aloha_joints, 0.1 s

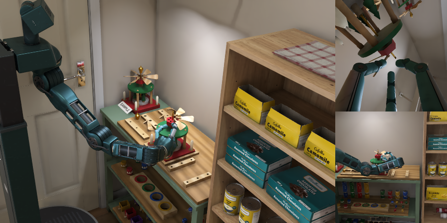R joints 65 47 54 67 -96 -108, 501 -341 195, 70 68 22, -44 17 88, 26, tips 0 -21 153, 18 11 152, -19 11 152. Torso joints 543. Base. Camera -422 -1644 1193, 50 71 -50, 83 -55 4
[1.131, 0.821, 0.947, 1.169, -1.674, -1.879, 0.18, 0.000, -0.021, 0.153, 0.018, 0.011, 0.152, -0.019, 0.011, 0.152, 0.543, 0.000, 0.000, 0.000]

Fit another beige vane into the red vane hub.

[1.091, 0.739, 1.300, 1.057, -1.797, -1.837, 0.18, 0.000, -0.022, 0.153, 0.018, 0.011, 0.151, -0.019, 0.011, 0.152, 0.543, 0.000, 0.000, 0.000]
